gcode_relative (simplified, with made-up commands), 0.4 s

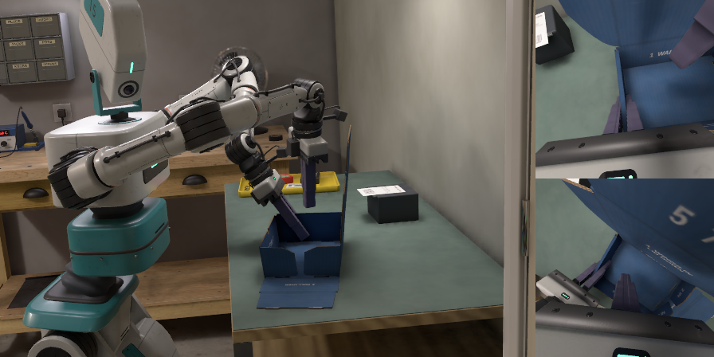R 501 -7 129, -4 19 -98, 40 -90 -19, 0. L 475 78 26, 54 0 -84, -2 -100 -1, 9. Base. Camera 625 -1552 548, -14 96 -23, 99 12 -7

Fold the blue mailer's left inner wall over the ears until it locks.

T1 G91 G1 X10.8 Y71.3 Z-26.6 A2.4 B3.5 C-22.0 S0.4
T2 G91 G1 X0.0 Y0.0 Z0.0 A0.0 B0.0 C0.0 S5.8
